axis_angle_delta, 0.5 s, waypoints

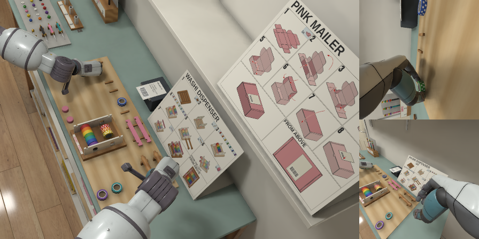R 755 -346 294, -12 29 -95, 92 40 0, 26, tips 21 35 153, 30 81 155, 6 81 155. L 815 412 27, 19 74 -64, -97 25 0, 20, tips 22 -29 153, 23 -85 155, 9 -54 90. Base. Camera 403 -839 1388, 39 48 -79, 88 -45 16

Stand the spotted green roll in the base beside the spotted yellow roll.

right position: 0.0 0.0 0.0; rotation: -0.48 -0.30 0.83 0.2; gripper: 2.6; thumb: 0.0 0.0 0.0; index: 0.0 0.0 0.0; middle: 0.0 0.0 0.0
left position: -0.1 -0.8 2.2; gripper: 0.4; thumb: 0.1 -1.4 -0.2; index: 0.2 1.3 -0.3; middle: 0.0 0.0 -0.8
base: 0.0 0.0 0.0
